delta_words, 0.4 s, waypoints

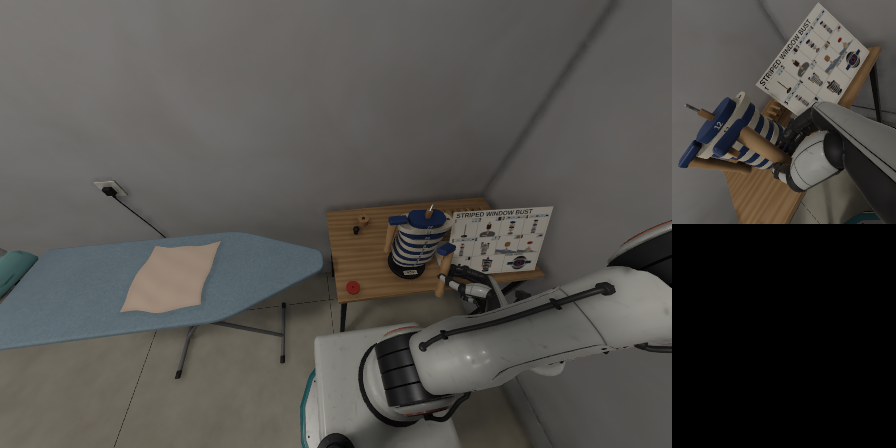R 376 697 361, -72 36 60, 70 33 64, 19, tips 21 47 176, 33 88 178, 8 87 176, -15 61 80, -31 59 72. Base. Camera 921, 0 76 64, 100 0 0

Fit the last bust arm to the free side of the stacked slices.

R right 61 up 11 away 65 tipaway 16 cw 19 tipright 5 close 15t503528490i498485495m499487494r500500500l501500500 B500500500
